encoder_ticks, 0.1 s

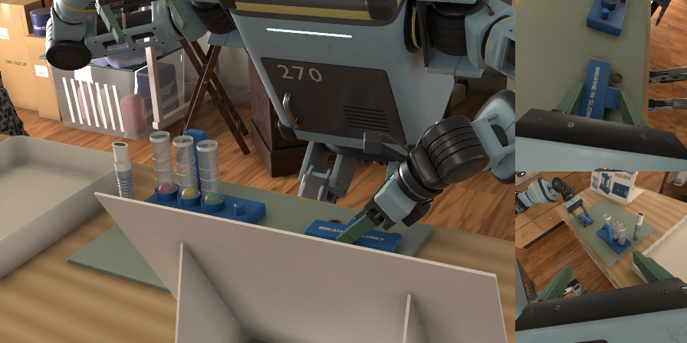R joints 81 65 -1 140 -70 82 13, 363 -213 258, 40 69 -60, 85 -52 -2, 110. L joints 100 62 -71 100 -62 67 -61, 513 231 30, 1 -70 -71, -100 -2 0, 63. Torso joints 346. Camera 1549 676 657, -78 -46 -42, -48 88 -6
2971,2784,2035,3639,1257,2986,2199,110,3187,2758,1245,3188,1348,2808,1359,63,346

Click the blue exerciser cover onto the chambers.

2959,2784,2040,3641,1254,2984,2196,110,3216,2760,1235,3188,1360,2819,1370,53,348
